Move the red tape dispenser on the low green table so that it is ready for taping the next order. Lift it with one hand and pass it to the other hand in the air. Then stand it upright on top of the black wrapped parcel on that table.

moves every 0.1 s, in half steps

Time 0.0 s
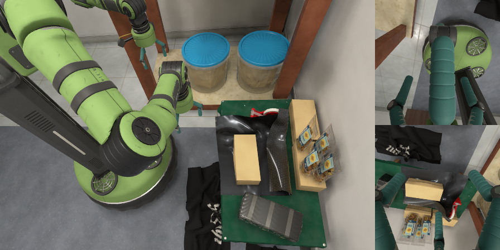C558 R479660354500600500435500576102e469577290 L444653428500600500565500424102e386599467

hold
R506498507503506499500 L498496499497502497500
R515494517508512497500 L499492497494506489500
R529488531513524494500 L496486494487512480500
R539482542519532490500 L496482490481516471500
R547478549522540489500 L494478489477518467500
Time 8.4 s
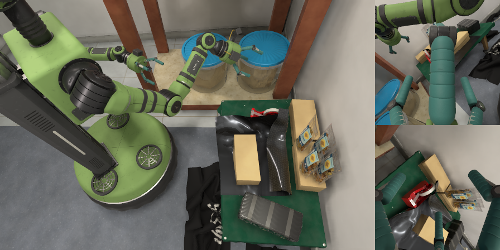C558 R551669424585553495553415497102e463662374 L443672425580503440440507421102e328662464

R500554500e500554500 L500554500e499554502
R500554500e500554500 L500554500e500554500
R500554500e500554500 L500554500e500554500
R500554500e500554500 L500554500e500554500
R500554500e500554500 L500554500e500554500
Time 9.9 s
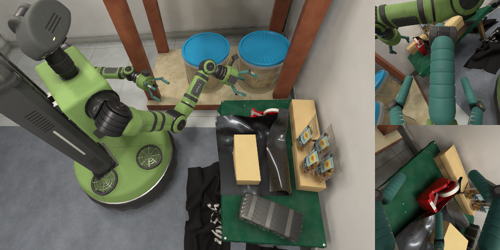C558 R551702424585553495553415497102e463695374 L443705425580503440440507421102e328695464

R500554500e500556500 L500554500e499556502
R500556500e500556500 L500556500e500556500
R500556500e500556500 L500556500e500556500
R500554500e500556500 L500556500e500556500
R500556500e500556500 L500556500e500556500
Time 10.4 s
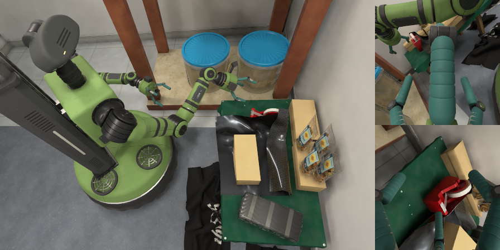C558 R551713424585553495553415497102e463706374 L443716425580503440440507421102e328706464

R500554500e500556500 L500554500e499556502
R500550500e501554503 L500550500e500554504
R500544500e503552503 L500544500e501550509
R500536500e503542503 L500536500e499540508
R500526500e502530501 L500526500e500530504
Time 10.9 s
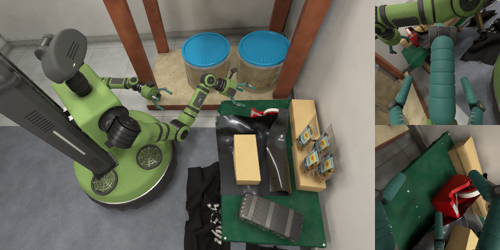C558 R551722424585553495553415497102e463717374 L443725425580503440440507420102e328717465

R500516500e502518501 L500516500e499518502
Le500508500
hold
hold
R504516489502500501490
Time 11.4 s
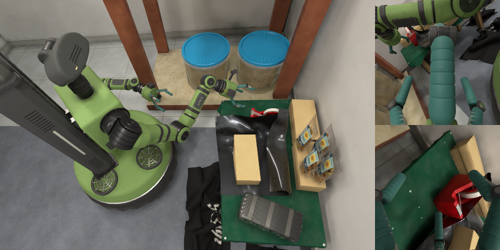C558 R551724424585553495553415497102e463719375 L443727425580503440440507421102e328719465

R511532478
R516548465 L500502500
R519556458
R516552448500504500500
R510542444499508497500
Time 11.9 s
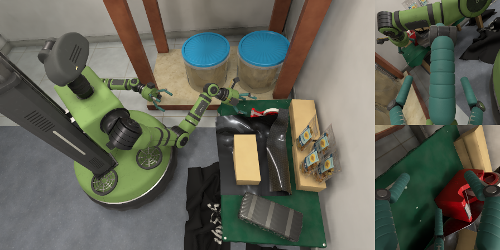C558 R553733417585553495553415496092e462722369 L443727425580503440440507421102e328719465

R503526439500512496500
R497516436498516495500
R494508435499518493500
R495506438499518493500e491516468
R503504445497516486500
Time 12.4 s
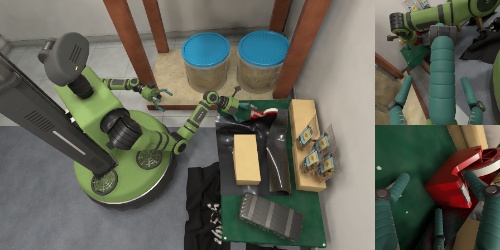C558 R553736404586549485549413491092e459726363 L443727425580503440440507421102e328719465

R517500457497514481500
R527500470495512474500
R536496480492510471500
R534496485492508471500
R530496490494506476500
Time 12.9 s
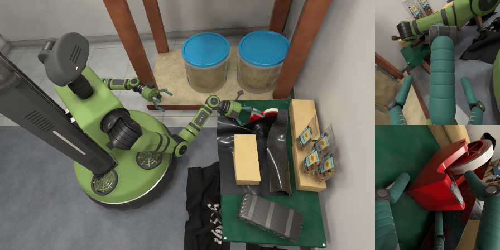C558 R559736399591533477532406492092e460726360 L443727425580503440440507421102e328719465

R519498495498504484500
hold
hold
R500500500498500499488
hold
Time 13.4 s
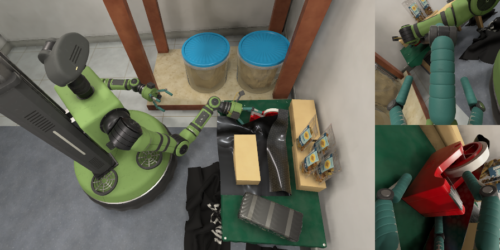C558 R560736398593528475527404492081e461726360 L443727425580503440440507421102e328719465

hold
R500500500500500500500
R500500500500500500466
hold
hold
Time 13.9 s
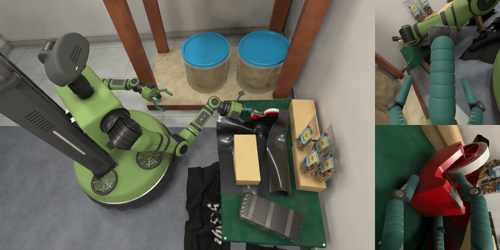C558 R560736399593528475527404493066e461726360 L443727425580503440440507421102e328719465

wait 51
R497500512
R494500526500502500500
R487500544
R480500561
R468500563
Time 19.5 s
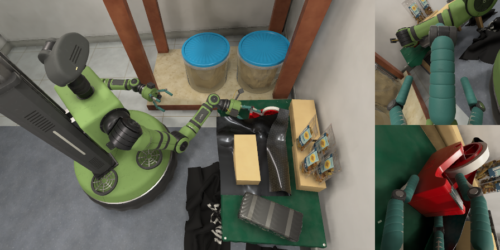C558 R559736403592528473527404492066e461724365 L443727425580503440440507421102e328719465

R458500561
R446500554
R436500548
R428500545
R425500541e463512511
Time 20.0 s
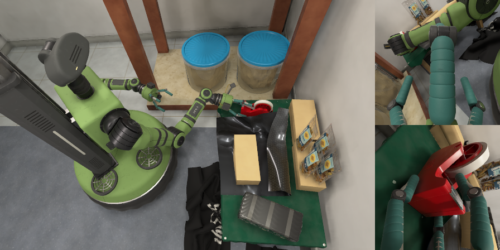C558 R549736413593528474527404493066e456725371 L443727425580503440440507421102e328719465

R424500539
R426500535
R434500530
R445500523
R464500516
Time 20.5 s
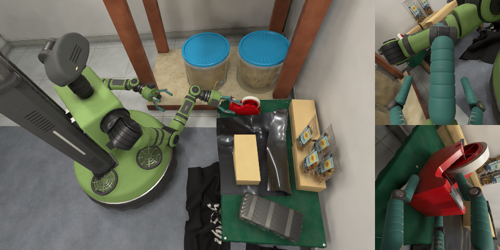C558 R535736420593528474527404493066e449727373 L443727425580503440440507421102e328719465

hold
hold
hold
hold
hold
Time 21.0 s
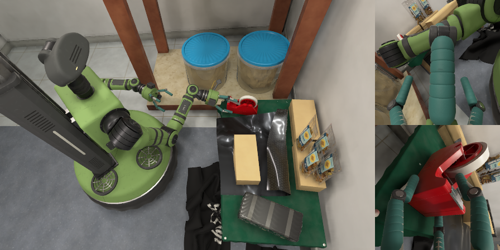C558 R533736420593528474527404493066e448727373 L443727425580503440440507421102e328719465

hold
hold
hold
hold
hold
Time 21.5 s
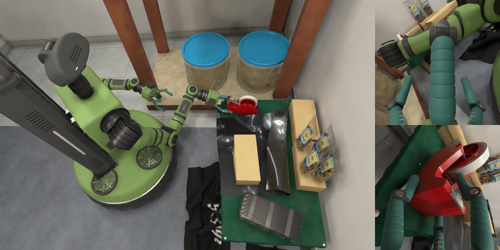C558 R533736420593528474527404493066e448727373 L443727425580503440440507421102e328719465

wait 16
R500500500500500500500
hold
hold
hold
hold
R500500500500500500526
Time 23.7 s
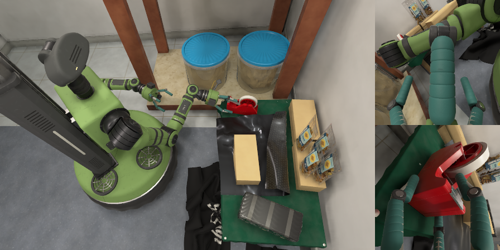C558 R533736420593528474527404493066e448727373 L443727425580503440440507421102e328719465

hold
hold
hold
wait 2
R496492500
R488480504
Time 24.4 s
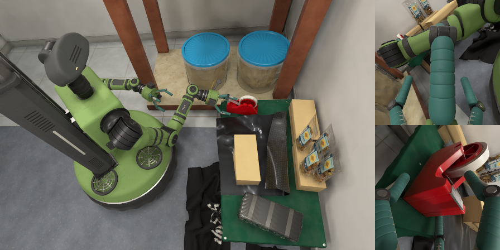C558 R533735420593528474527404493092e448727373 L443727425580503440440507421102e328719465

R478458506502498501500
R473438509
R474420505501498503510
R478406500500500504500
R490400487502498512500
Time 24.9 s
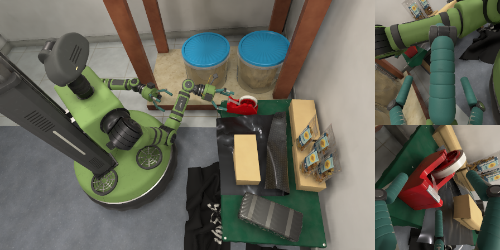C558 R529724421593529476528404492102e446727375 L443727425580503440440507421102e328719465

R502400473504498521500e519482523
R518406455505496530500e532476523 L506500500503498497490
R527414442506496539500e545466527 L516502498511498494500
R538418431506494543500e558456532 L530502495522498489500
R545420425506494545500e568442536 L543504494535498484500
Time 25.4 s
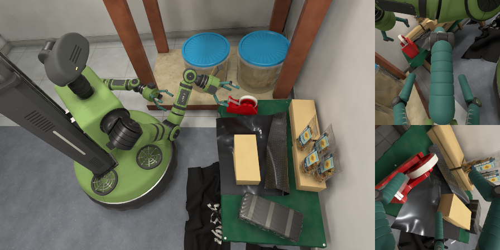C558 R532705413585548479547412490102e452722380 L445728425580504441441513421092e330720465

R550424423505494547500e567428548 L552504493540498480500
R552428424505494547500e561414557 L557504493545498479500
R545438432506494545500e555404561 L559504493545496479500
R533450444506494543500e549404554 L559504493545496479500
R520460456506494543500e544406546 L559504493545496479500
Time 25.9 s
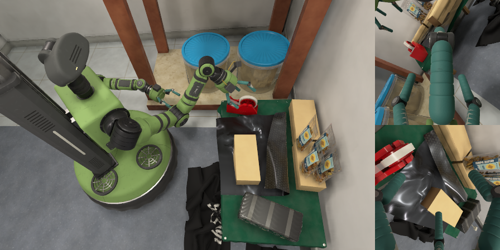C558 R541691399566573485573432489102e465705390 L456729424582509444446543428092e340722467

R511466468507494542500e538406539 L559502493546498477500
R504470474507496542500e529402540 L559504493546498477500
R503472477507496542500e520394540 L559504493545498479500
R501474477507496542500e517386539 L559504493545496479500
R500474478507496542500e516382530 L562504495545496479500
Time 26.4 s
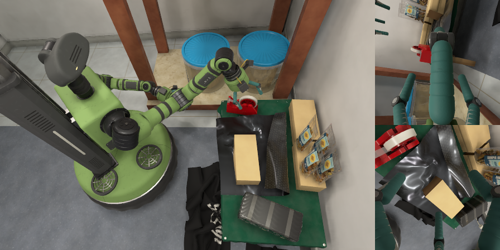C558 R543685392542590491590457489102e471685398 L468729422585513449456571445092e352723467

R500472478508494540500e520376519 L569502495543496483500
R499472480508494540500e521378506 L580500500546496486500
R500470478508494540500e525378491 L595498504546496493500e553514476
R500472478507496542500e529384475 L608496509548496498500
R499474480507496537500e530394467 L620494513549494502500
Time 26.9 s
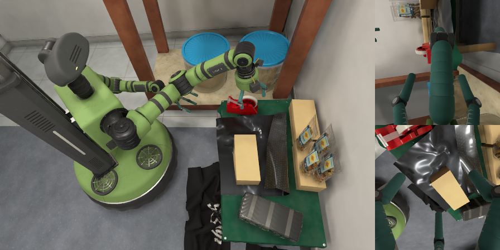C558 R543680388515599497598485491102e476661399 L485729422588520456465589470092e367726462

R500476483506496533500e528408462 L625490516550494505500
R500480489504496521500e521434470 L627490516549492507500
R500488494502498512500e509462482 L627488516549492507500
L617492514545494505500
R500500500 L599492511539494505500
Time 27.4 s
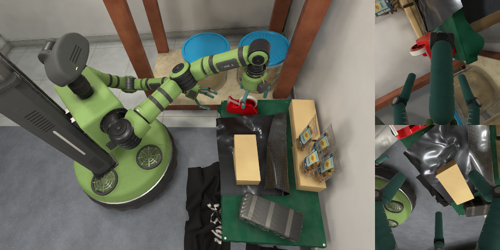C558 R543677386500600500600500493102e480648394 L510727425588536469462593499092e392719457

L570494508529496503500
L539496505518496503500
hold
hold
L502500501500500500500
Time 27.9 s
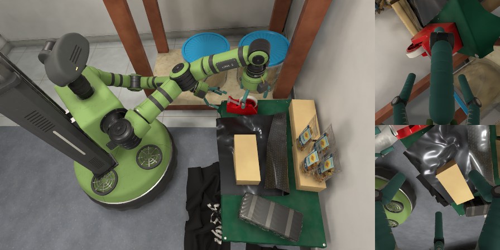C558 R543676386500600500600500493102e480648394 L519727426588541476461591511092e401714454

hold
hold
hold
L511512494499500493500
L522522487496500488500
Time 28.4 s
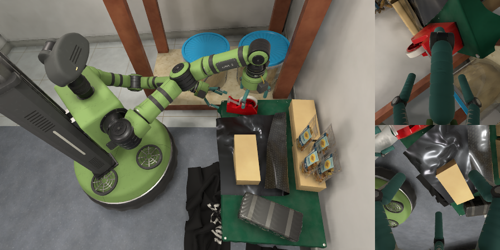C558 R543676386500600500600500493102e479648394 L520727425589539475462592511092e401714454

L536534480495502481500
L544536477493502475500
L548532478493502474500
L549526481493500475500
L545518485495500481500
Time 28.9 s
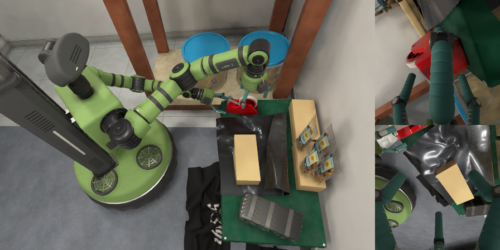C558 R543676386500600500600500493102e479648394 L528734421593524473477597506092e406712449

L541512488495498485500
L535508494497498490500
L529504498499498493500
L518500503
L510498502501500498500
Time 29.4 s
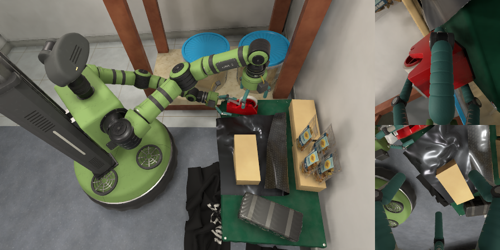C558 R543676386500600500600500493102e479648394 L534735420595517473483599504092e415702447

hold
L503500499500500500488
hold
hold
hold
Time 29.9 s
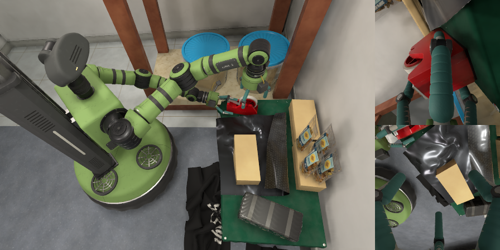C558 R543676386500600500600500493102e479648394 L535735419595517473483599504080e416701447

L499500502500500500466
hold
hold
hold
hold
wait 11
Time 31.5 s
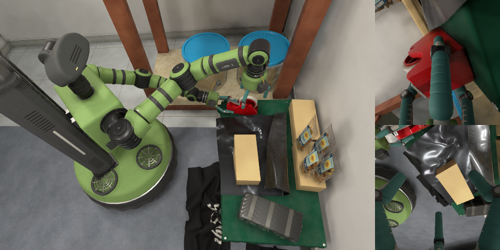C558 R543676386500600500600500493102e479648394 L535735420595517473483599504066e416701447

hold
hold
hold
hold
hold
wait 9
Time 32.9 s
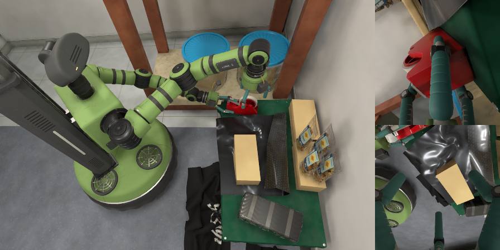C558 R543676386500600500600500493102e479648394 L535735420595517473483599504066e416701447

hold
hold
hold
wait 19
L500486496500502500500
L499470493
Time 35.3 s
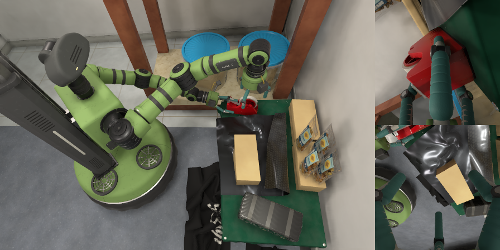C558 R543677386500600500600500493102e479648394 L535735420595518473483598505066e416701447

L498444484500504500500
L496418477499506497500
L492404467499510497500e479532494
L490396461500512496500
L485400445500518496500
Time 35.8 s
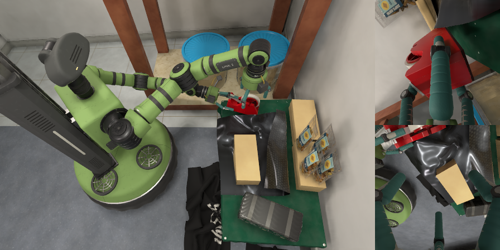C558 R543677386500600500600500493102e480648394 L533720414592520468481598506066e412706447

L483406429500524494500
L480418410498530495500
L477428400500534496500
L478442405499532497500
L482454422499528497500
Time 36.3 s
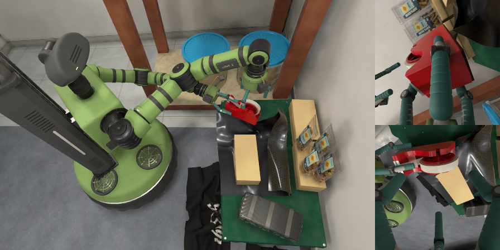C558 R543677386500600500600500493102e479648394 L530705396584519449484598510066e416699450

L488470450499518497500
hold
L497492490
hold
hold
